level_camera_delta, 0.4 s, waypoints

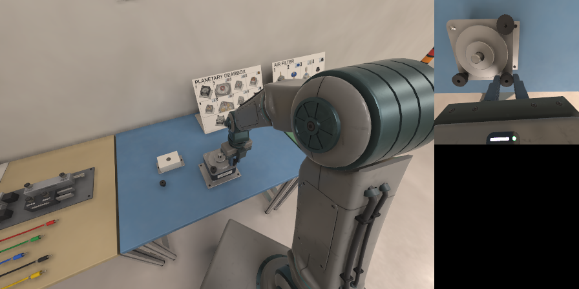R 73 568 385, 0 100 0, 89 0 46, 26. Base. Head 26 50. Camera 690, 0 77 64, 100 0 0

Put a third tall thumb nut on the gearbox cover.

R501500499500501500511 B500500500
